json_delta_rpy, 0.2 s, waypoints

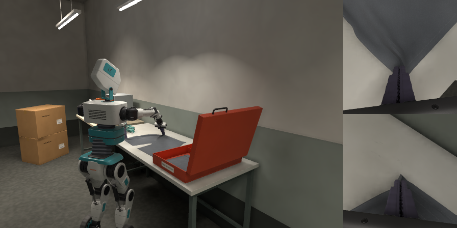R 771 -216 826, 55 -2 -84, -4 -100 0, 3. L 481 95 828, 5 -17 -98, -97 -26 0, 2. Base. Camera -1437 -1127 1512, 92 34 -19, 35 -94 1

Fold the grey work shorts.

{"right": {"position": {"x": -5.2, "y": -8.4, "z": 17.8}, "rotation": {"roll": -0.2, "pitch": -0.8, "yaw": 0.0}, "grip": 0.01}, "left": {"position": {"x": -7.2, "y": -11.4, "z": 27.9}, "rotation": {"roll": 0.3, "pitch": 0.2, "yaw": -0.4}, "grip": 0.01}, "base": {"forward": -0.3, "left": 0.0, "turn_left": 0.0}}
